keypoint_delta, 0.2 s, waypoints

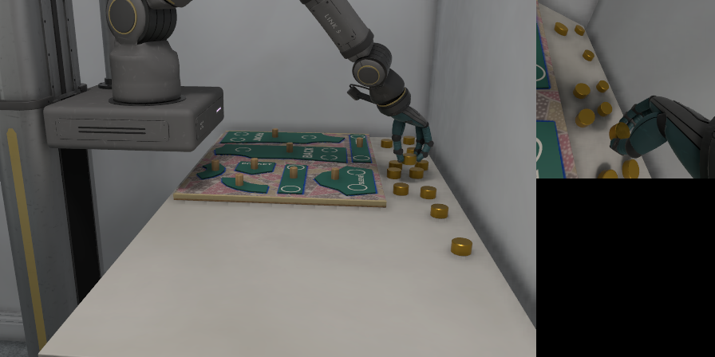R 284 303 1082, 0 100 0, 93 0 37, 24, tips 13 22 104, 17 58 105, 3 57 105. Base. Camera 365, 0 31 95, 100 0 0

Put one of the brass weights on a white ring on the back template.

R449488533512499509486499492t501513497i500492498m500495498 B500500500
